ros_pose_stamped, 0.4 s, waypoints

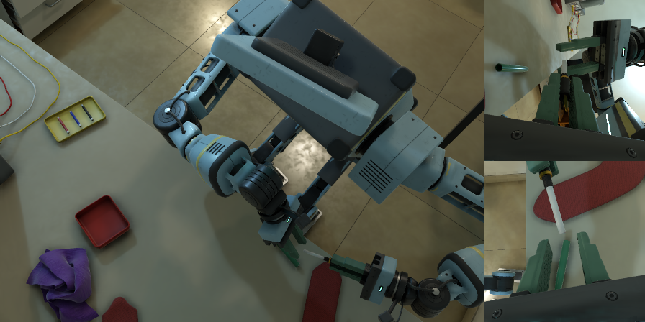R 402 231 112, -10 62 -78, 95 29 12, 30. L 368 319 127, 39 -91 -17, -31 -30 90, 12. Base. Camera 760 298 1142, -36 -27 -89, -72 68 8
right_pose: {position: {x: 0.4022, y: 0.2311, z: 0.1117}, orientation: {x: -0.543, y: -0.770, z: -0.240, w: 0.233}}
right_gripper: {position: 0.0302}
left_pose: {position: {x: 0.3682, y: 0.3187, z: 0.1266}, orientation: {x: 0.765, y: -0.005, z: 0.256, w: 0.591}}
left_gripper: {position: 0.0115}
base: {forward: 0.0000, left: 0.0000, turn_left: 0.000}

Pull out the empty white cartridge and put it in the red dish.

right_pose: {position: {x: 0.3881, y: 0.2687, z: 0.1265}, orientation: {x: -0.502, y: -0.790, z: -0.254, w: 0.245}}
left_pose: {position: {x: 0.3682, y: 0.3188, z: 0.1264}, orientation: {x: 0.765, y: -0.005, z: 0.256, w: 0.591}}
left_gripper: {position: 0.0004}
base: {forward: 0.0000, left: 0.0001, turn_left: 0.000}
